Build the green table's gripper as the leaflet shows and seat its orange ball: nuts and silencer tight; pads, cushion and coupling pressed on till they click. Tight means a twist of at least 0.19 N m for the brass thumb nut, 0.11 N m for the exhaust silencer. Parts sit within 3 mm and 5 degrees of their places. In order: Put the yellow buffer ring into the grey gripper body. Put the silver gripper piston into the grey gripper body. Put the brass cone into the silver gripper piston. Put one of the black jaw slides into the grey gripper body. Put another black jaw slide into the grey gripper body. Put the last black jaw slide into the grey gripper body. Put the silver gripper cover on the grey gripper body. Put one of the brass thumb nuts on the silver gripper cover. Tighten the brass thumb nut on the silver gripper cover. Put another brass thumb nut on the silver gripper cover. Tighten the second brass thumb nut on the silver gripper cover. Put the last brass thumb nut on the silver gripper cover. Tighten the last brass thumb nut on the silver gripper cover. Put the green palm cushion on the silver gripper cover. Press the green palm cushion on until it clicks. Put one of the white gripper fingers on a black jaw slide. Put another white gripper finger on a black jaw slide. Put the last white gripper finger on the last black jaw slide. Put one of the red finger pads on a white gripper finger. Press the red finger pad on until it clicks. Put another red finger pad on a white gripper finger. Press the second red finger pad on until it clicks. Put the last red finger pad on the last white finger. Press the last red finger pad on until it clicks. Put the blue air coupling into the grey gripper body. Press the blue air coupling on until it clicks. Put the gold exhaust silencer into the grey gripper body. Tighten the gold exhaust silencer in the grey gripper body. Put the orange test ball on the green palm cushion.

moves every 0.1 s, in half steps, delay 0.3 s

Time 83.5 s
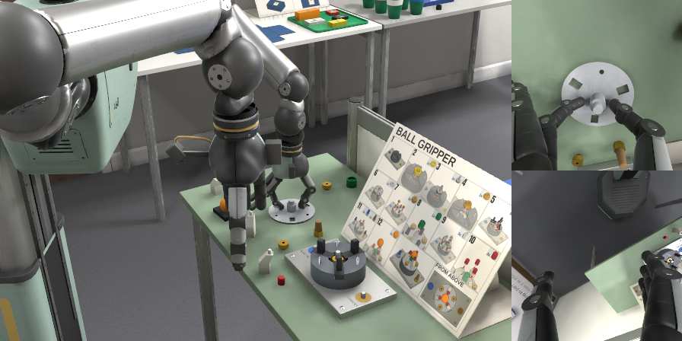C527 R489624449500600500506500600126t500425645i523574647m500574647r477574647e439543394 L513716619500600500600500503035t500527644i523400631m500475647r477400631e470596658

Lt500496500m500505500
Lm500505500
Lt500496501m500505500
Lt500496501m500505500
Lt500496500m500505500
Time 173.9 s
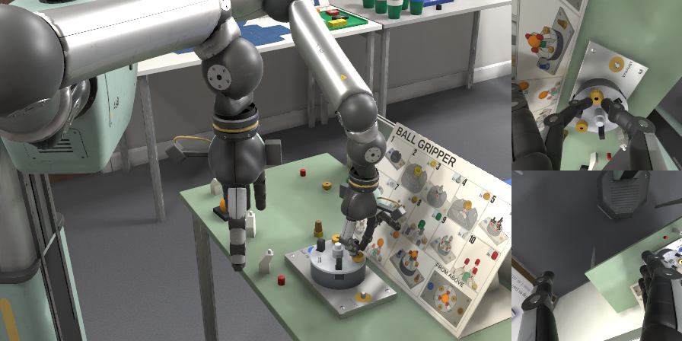C527 R488624448501600500506500600126t500425645i523574647m500574647r477574647e439543394 L544697540497600502428499431011t500515645i523397629m500486647r477397629e510576584

L498500502504392498500
L498498502504392498500
L498498500504392498500
L498500502504390498500e499528506
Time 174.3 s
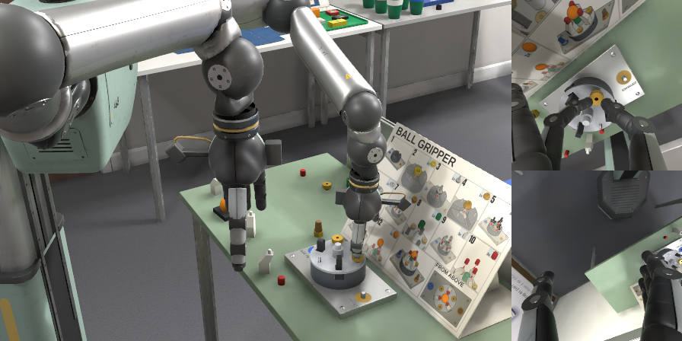C527 R489624448500600500506500600126t500425645i523574647m500574647r477574647e439543394 L544697540497600502483501401011t500515645i523397629m500486647r477397629e510583589

L498500502504392498500
L498498502506392497500
L496498502506392497500
L498498502504392496500e496520504
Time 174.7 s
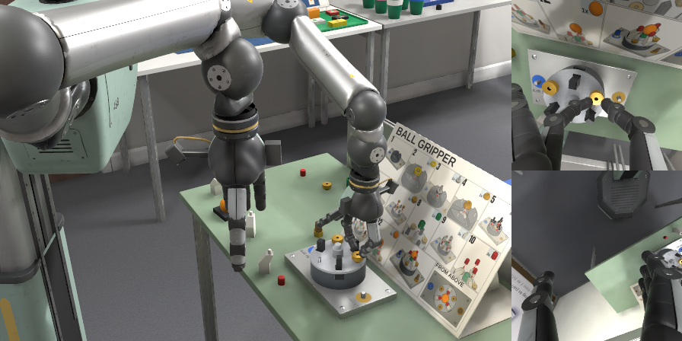C527 R488624448500600500506500600126t500425645i523574647m500574647r477574647e439543394 L544698540497600502562503422011t500515645i523397629m500486647r477397629e509589592

L498500502504390496500e498512500
L498500500504390498500e499502494
L498498500504392498500e501494492
L498496500504392498500e501498494
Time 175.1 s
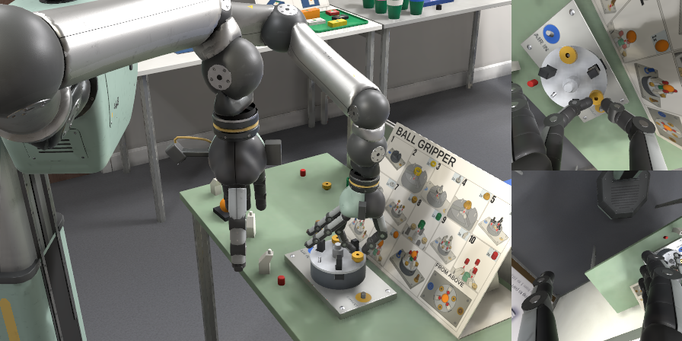C527 R489624448501600500506500600126t500425645i523574647m500574647r477574647e439543394 L545697540497600502600503493011t500515645i523397629m500486647r477397629e509594594

L496498502504392498500e501500494
L498500504504392498500e500500496
L498498502504390498500e500504496
L496500502504392498500e501502494
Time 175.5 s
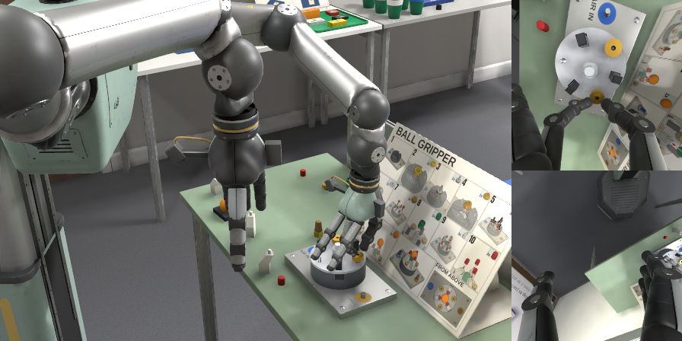C527 R489624448500600500506500600126t500425645i523574647m500574647r477574647e439543394 L544697540497600502573501569011t500515645i523397629m500486647r477397629e509594593

L498498502504392498500e501502494
L498498500504390498500e500502496
L496500502504390498500e500502498
L496498502504392496500e500504500
